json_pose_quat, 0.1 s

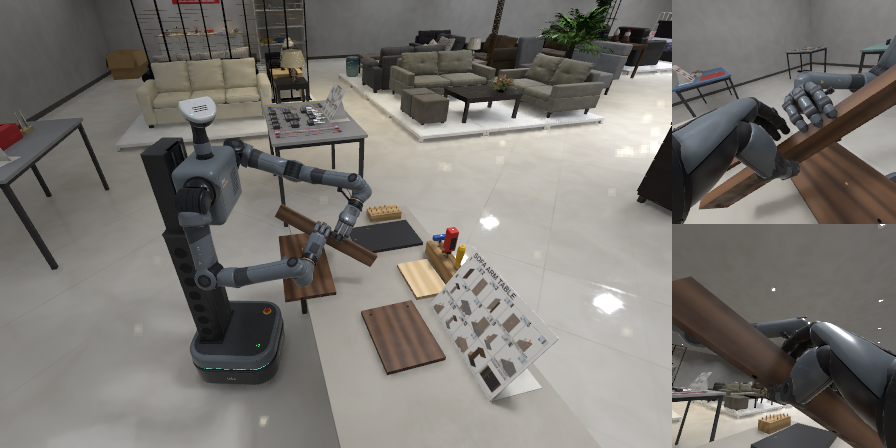R 490 -85 971, 4 98 -22, 47 17 87, 53, tips 18 13 124, 27 82 125, 6 82 125, -16 82 121. L 569 -82 960, -50 -17 -85, 0 98 -20, 44, tips 17 -17 124, 26 -77 125, 6 -77 125, -15 -77 121. Base. Camera 631 -1260 1799, -4 83 -56, 100 4 -1
{"right": {"position": [0.490, -0.085, 0.971], "rotation": [0.137, -0.200, -0.753, -0.611], "gripper": 0.053, "thumb": [0.018, 0.013, 0.124], "index": [0.027, 0.082, 0.125], "middle": [0.006, 0.082, 0.125], "ring": [-0.016, 0.082, 0.121]}, "left": {"position": [0.569, -0.082, 0.960], "rotation": [0.255, -0.027, -0.962, 0.097], "gripper": 0.044, "thumb": [0.017, -0.017, 0.124], "index": [0.026, -0.077, 0.125], "middle": [0.006, -0.077, 0.125], "ring": [-0.015, -0.077, 0.121]}, "base": [0.000, 0.000, 0.000]}

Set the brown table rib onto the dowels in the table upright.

{"right": {"position": [0.490, -0.085, 0.972], "rotation": [0.135, -0.199, -0.754, -0.612], "gripper": 0.038, "thumb": [0.022, 0.064, 0.105], "index": [0.025, 0.052, 0.118], "middle": [0.006, 0.065, 0.120], "ring": [-0.015, 0.075, 0.120]}, "left": {"position": [0.562, -0.084, 0.948], "rotation": [0.254, -0.027, -0.962, 0.097], "thumb": [0.017, -0.016, 0.124], "index": [0.026, -0.078, 0.125], "middle": [0.006, -0.078, 0.125], "ring": [-0.016, -0.077, 0.121]}}
